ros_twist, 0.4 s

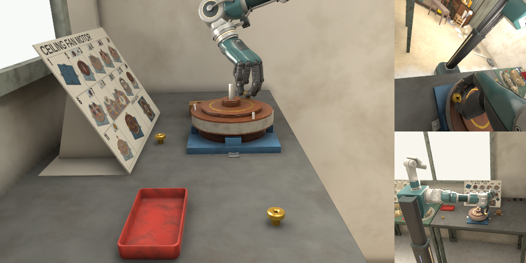R 383 -481 98, 0 0 -100, -70 72 0, 12, tips 11 32 123, 26 61 125, 5 56 124, -10 43 56, -22 42 51. Base. Camera 457 462 332, 6 -94 -34, -100 -5 -4

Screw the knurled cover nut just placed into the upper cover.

twist: {linear: {x: -0.001, y: 0.000, z: 0.000}, angular: {x: 0.00, y: 0.01, z: -0.48}}
gripper: {position: 0.000}
thumb: {thumb_x: 0.004, thumb_y: 0.001, thumb_z: -0.002}
index: {index_x: -0.001, index_y: -0.003, index_z: -0.001}
middle: {middle_x: 0.000, middle_y: 0.000, middle_z: 0.000}
ring: {ring_x: 0.000, ring_y: 0.000, ring_z: 0.000}
little: {little_x: 0.000, little_y: 0.000, little_z: 0.000}
cmd_vel: {linear: {x: 0.000, y: 0.000}, angular: {z: 0.000}}
